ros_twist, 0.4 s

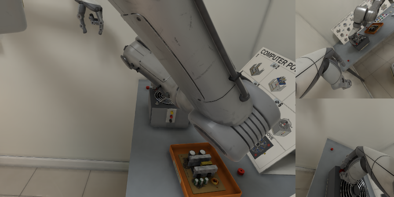R 550 -62 112, 5 2 -100, 95 30 5, 8, tips 16 37 134, 25 61 134, 7 61 134, -11 45 64. L 497 256 272, 0 0 -100, -56 83 0, 31, tips 13 -18 134, 16 -84 136, 7 -47 80, -11 -43 71. Base. Camera -1 -447 438, 69 52 -50, 63 -77 7

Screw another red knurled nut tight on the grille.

right_twist: {linear: {x: 0.000, y: 0.000, z: 0.000}, angular: {x: 0.00, y: 0.00, z: 0.00}}
right_gripper: {position: 0.016}
right_thumb: {thumb_x: -0.003, thumb_y: -0.012, thumb_z: -0.002}
right_index: {index_x: 0.000, index_y: 0.013, index_z: 0.000}
right_middle: {middle_x: 0.000, middle_y: 0.012, middle_z: 0.000}
right_ring: {ring_x: 0.000, ring_y: 0.000, ring_z: 0.000}
left_twist: {linear: {x: 0.000, y: 0.000, z: 0.000}, angular: {x: 0.00, y: 0.00, z: 0.00}}
left_gripper: {position: 0.031}
left_thumb: {thumb_x: 0.000, thumb_y: 0.000, thumb_z: 0.000}
left_index: {index_x: 0.000, index_y: 0.000, index_z: 0.000}
left_middle: {middle_x: 0.000, middle_y: 0.000, middle_z: 0.000}
left_ring: {ring_x: 0.000, ring_y: 0.000, ring_z: 0.000}
cmd_vel: {linear: {x: 0.000, y: 0.000}, angular: {z: 0.000}}
